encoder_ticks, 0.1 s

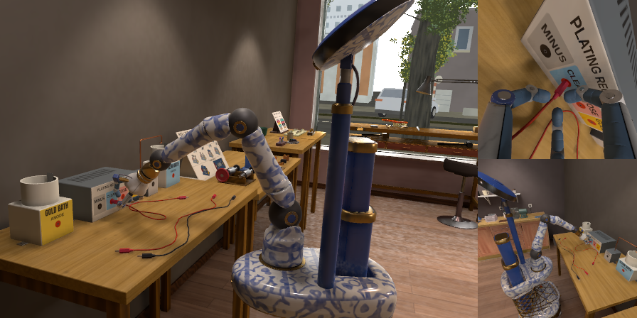R joints -18 22 -30 105 -3 12 79, 657 -124 918, 66 -28 -70, -1 -93 36, 24, tips 0 -20 133, 17 10 133, -18 10 132. Torso joints 382. Base. Camera 207 1230 1374, 1 -98 -20, -100 -2 4
1848,2300,1701,3240,2009,2181,2946,24,0,-20,133,17,10,133,-18,10,132,382,0,0,2048

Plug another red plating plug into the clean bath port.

1712,2310,1559,3233,1970,2237,3073,24,0,-21,133,17,10,132,-18,11,132,383,0,0,2048
